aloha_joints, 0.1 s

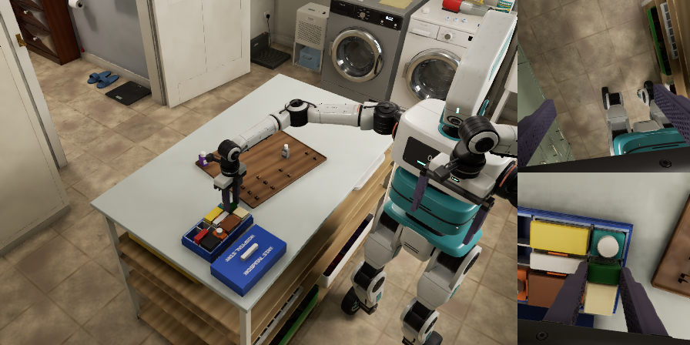R joints 75 62 -80 61 -95 84 77, 505 -533 80, -1 0 -100, -98 -19 1, 41. L joints 154 22 -126 79 -34 100 -138, 412 156 483, 0 0 -100, 0 -100 0, 128. Torso joints 390. Base. Camera 1220 379 1259, -51 -55 -66, -74 67 1
[2.695, 0.389, -2.208, 1.384, -0.593, 1.744, -2.405, 1.00, 1.301, 1.076, -1.390, 1.056, -1.655, 1.463, 1.352, 0.32, 0.390, 0.000, 0.000, 0.000]

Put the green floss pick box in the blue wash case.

[2.695, 0.390, -2.208, 1.385, -0.593, 1.744, -2.405, 1.00, 1.293, 1.074, -1.391, 1.052, -1.654, 1.455, 1.359, 0.44, 0.390, 0.000, 0.000, 0.000]
